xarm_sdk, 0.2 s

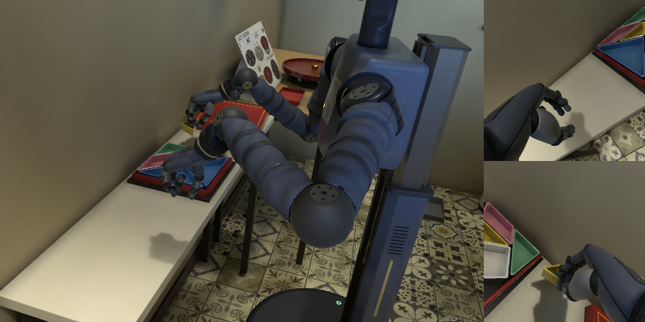R 499 -268 87, 26 -1 -97, 97 2 26, 0, tips 15 38 124, 24 53 125, 6 53 125, -9 40 59, -21 40 54. L 446 225 128, 0 0 -100, -97 25 0, 23, tips 15 -28 125, 24 -66 125, 6 -66 125, -9 -40 66, -21 -39 60. Base. Camera 297 1106 679, 2 -89 -46, -99 -8 9
right.set_servo_cartesian([498.6, -267.6, 86.6, 165.2, 0.6, 91.1])
right.set_gripper_position(1)
right.move_thumb(14.8, 38.2, 124.1)
right.move_index(24.0, 53.3, 125.3)
right.move_middle(5.8, 53.1, 125.4)
right.move_ring(-9.4, 40.3, 58.8)
right.move_little(-21.0, 39.6, 53.8)
left.set_servo_cartesian([446.1, 224.7, 127.9, 180.0, 0.0, -104.6])
left.set_gripper_position(205)
left.move_thumb(15.2, -27.9, 124.7)
left.move_index(24.0, -66.0, 125.4)
left.move_middle(6.2, -66.1, 125.1)
left.move_ring(-9.5, -40.0, 65.8)
left.move_little(-21.0, -38.9, 59.5)
base.move(0.0, 0.0, 0.0)

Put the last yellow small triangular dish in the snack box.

right.set_servo_cartesian([483.9, -248.9, 86.4, 165.0, 0.2, 106.1])
right.set_gripper_position(0)
right.move_thumb(15.9, 48.6, 120.8)
right.move_index(22.7, 48.0, 123.4)
right.move_middle(5.5, 47.6, 122.9)
right.move_ring(-10.4, 41.4, 56.6)
right.move_little(-21.0, 40.5, 52.5)
left.set_servo_cartesian([446.2, 224.8, 127.8, 180.0, 0.0, -104.6])
left.move_thumb(15.2, -28.0, 124.7)
left.move_index(24.0, -66.1, 125.4)
left.move_ring(-9.5, -39.9, 65.5)
left.move_little(-20.8, -38.9, 59.5)
